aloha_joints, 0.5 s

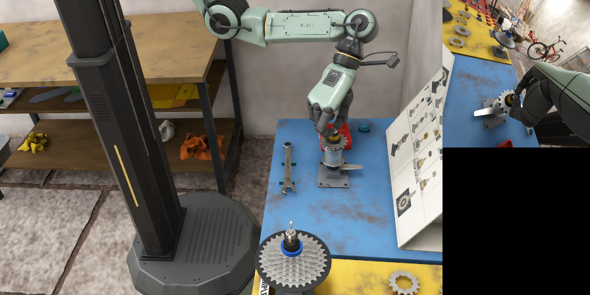R joints 15 25 69 -38 -109 107, 538 -259 964, -3 -4 -100, -65 -76 5, 2, tips 21 40 128, 24 69 130, 8 54 76, -13 52 67. Torso joints 839. Base. Camera 491 -1178 1679, -20 76 -62, 98 14 -14
[0.265, 0.434, 1.210, -0.661, -1.901, 1.873, 0.02, 0.021, 0.040, 0.128, 0.024, 0.069, 0.130, 0.008, 0.054, 0.076, -0.013, 0.052, 0.067, 0.839, 0.000, 0.000, 0.000]

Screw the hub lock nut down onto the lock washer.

[0.285, 0.512, 1.084, -0.592, -1.980, 2.081, 0.00, 0.026, 0.060, 0.118, 0.028, 0.050, 0.119, 0.008, 0.054, 0.076, -0.013, 0.052, 0.067, 0.839, 0.000, 0.000, 0.000]
